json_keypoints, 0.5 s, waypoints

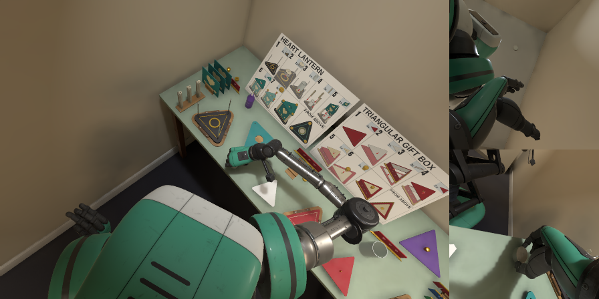R 395 -206 20, 20 1 -98, -6 100 0, 20, tips 15 23 124, 16 71 125, 6 44 72, -10 40 64, -21 39 58. L 223 304 240, 53 65 54, 3 62 -78, 96, tips 15 12 123, 21 -106 124, 4 -106 125, -13 -107 122, -28 -104 102. Base. Camera 90 -29 945, 37 -14 -92, -13 -99 10
{"right": {"points": [370.0, -207.2, 137.1, 395.7, -225.6, 19.7, 393.4, -185.8, 19.7], "thumb": [15.3, 22.6, 124.2], "index": [15.5, 71.2, 125.1], "middle": [6.2, 43.6, 71.9], "ring": [-10.0, 40.1, 64.1], "little": [-21.1, 39.0, 57.6]}, "left": {"points": [158.9, 226.2, 175.2, 224.3, 340.6, 194.8, 220.9, 268.3, 285.4], "thumb": [15.1, 12.0, 123.1], "index": [21.1, -105.7, 124.2], "middle": [4.0, -106.3, 125.3], "ring": [-12.5, -106.9, 121.6], "little": [-28.1, -104.4, 102.2]}, "base": [0.0, 0.0, 0.000]}

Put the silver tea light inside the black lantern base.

{"right": {"points": [369.9, -207.1, 165.6, 395.2, -217.9, 48.1, 393.8, -193.2, 48.1], "thumb": [16.0, 31.2, 122.4], "index": [16.3, 62.8, 123.3], "middle": [6.3, 43.7, 66.3], "ring": [-9.9, 40.1, 58.5], "little": [-20.8, 40.0, 53.1]}}
